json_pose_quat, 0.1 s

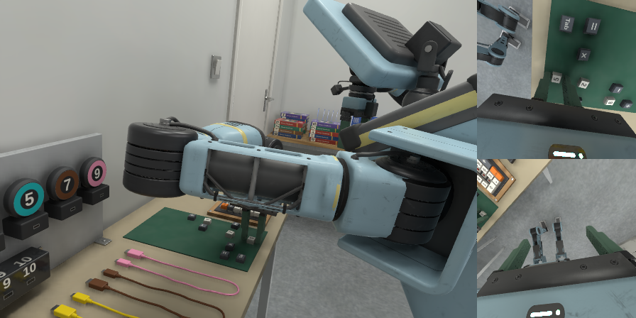R 331 -156 233, 0 0 -100, 0 -100 0, 110. L 397 155 17, 0 0 -100, 93 38 0, 25. Base. Camera -35 717 398, 64 -72 -27, -73 -68 10
{"right": {"position": [0.331, -0.156, 0.233], "rotation": [0.000, -1.000, 0.000, 0.000], "gripper": 0.110}, "left": {"position": [0.397, 0.155, 0.017], "rotation": [0.001, 0.557, 0.830, 0.001], "gripper": 0.025}, "base": [0.000, 0.000, 0.000]}

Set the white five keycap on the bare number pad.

{"left": {"position": [0.397, 0.155, 0.018], "gripper": 0.000}}
